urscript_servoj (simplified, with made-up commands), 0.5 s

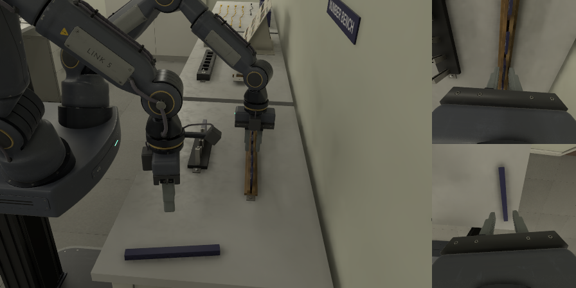R joints 1 18 -6 111 -24 50 -2, 408 -279 158, 0 0 -100, 18 -98 0, 38. L joints -20 60 -16 73 -7 53 105, 576 105 63, 0 1 -100, 100 0 0, 20. Torso joints 530. Base. Camera 547 -859 628, -7 86 -50, 100 9 2
right: servoj([0.0242, 0.3228, -0.1027, 1.9407, -0.4111, 0.8740, -0.0370])
right: rq_move(167)
left: servoj([-0.3415, 1.0391, -0.2860, 1.2658, -0.1295, 0.9291, 1.8383])
left: rq_move(208)
set_torso([0.530])
set_base([0.000, 0.000, 0.0000])

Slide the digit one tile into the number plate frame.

left: servoj([-0.3309, 1.0491, -0.2808, 1.2645, -0.1240, 0.9143, 1.8312])
left: rq_move(254)
